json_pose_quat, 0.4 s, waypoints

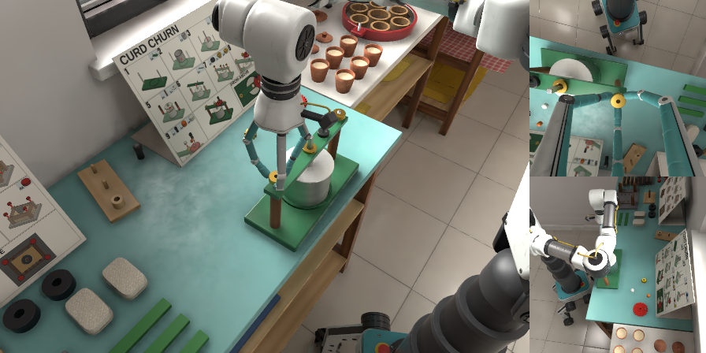R 415 -151 986, 0 0 -100, 73 68 0, 24, tips 0 -17 199, 16 10 199, -16 10 199. Base. Camera 370 333 1556, 9 -64 -76, -99 -14 0
{"arm": {"position": [0.415, -0.151, 0.986], "rotation": [0.000, -0.401, -0.916, -0.002], "gripper": 0.024, "thumb": [0.000, -0.017, 0.199], "index": [0.016, 0.010, 0.199], "middle": [-0.016, 0.010, 0.199]}, "base": [0.000, 0.000, 0.000]}

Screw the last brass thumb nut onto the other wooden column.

{"arm": {"position": [0.415, -0.151, 0.974], "rotation": [0.000, -0.404, -0.915, -0.002], "gripper": 0.010, "thumb": [0.000, -0.006, 0.195], "index": [-0.001, 0.000, 0.193], "middle": [0.001, 0.002, 0.193]}, "base": [0.000, 0.001, -0.001]}
